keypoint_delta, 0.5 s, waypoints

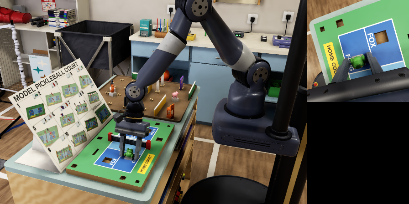R -77 616 828, -11 93 -34, -95 1 32, 45. Base. Camera 656, 1 44 90, 100 -1 0

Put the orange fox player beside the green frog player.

R498456511 B500500500
